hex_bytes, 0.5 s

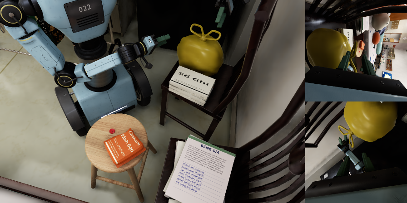R 68 692 810, 83 6 55, -29 90 33, 37. L 324 652 884, -35 48 -80, -44 -84 -31, 36. Camera 1387, 1 83 55, 100 -1 0

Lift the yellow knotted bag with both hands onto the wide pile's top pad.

79C8177EC77F91B81EA9E801800801800800800AC8
